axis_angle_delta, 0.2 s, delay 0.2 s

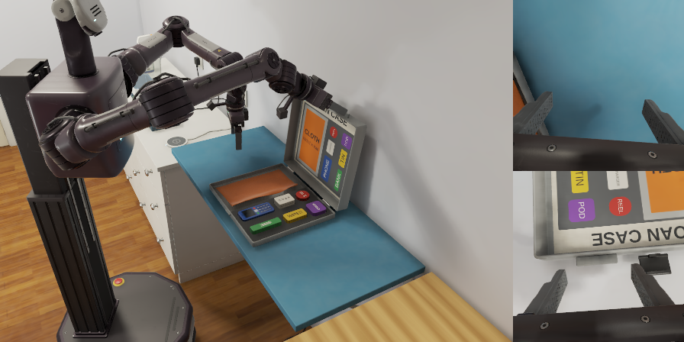R 739 27 1168, 73 39 -56, -47 89 0, 78. L 445 290 913, 0 0 -100, -18 98 0, 110. Base. Camera 518 -1114 1700, 0 83 -55, 100 0 0

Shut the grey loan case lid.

right position: 1.6 0.8 -1.3; rotation: -0.62 0.78 0.07 0.1
left position: 0.0 0.0 0.0
base: 0.0 0.0 0.0
